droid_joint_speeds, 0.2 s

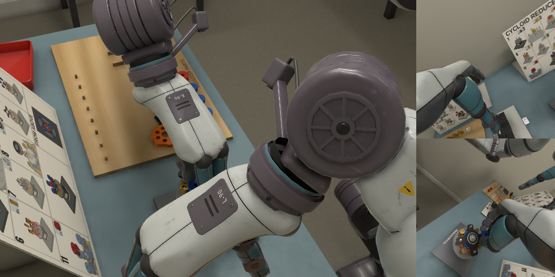R joints 133 35 -91 105 116 -60 -35, 649 59 935, 1 0 -100, -18 98 0, 14, tips 22 40 153, 34 74 155, 9 75 154. L joints 111 56 -48 115 65 -97 47, 734 276 1047, 0 0 -100, -100 0 0, 119, tips 22 14 152, 30 -130 154, 6 -130 154. Torso joints 287. Camera 824 529 1538, -27 -65 -72, -93 37 1

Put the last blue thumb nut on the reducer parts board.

[-0.25, -0.36, 0.25, -0.57, 0.56, -1.02, -1.71, 1.00, 0.000, 0.000, 0.000, 0.000, 0.000, 0.000, 0.000, 0.000, 0.000, -0.03, 0.01, -0.01, 0.01, -0.01, 0.02, 0.00, 0.00, 0.000, 0.000, 0.000, 0.000, 0.000, 0.000, 0.000, 0.000, 0.000, 0.015]
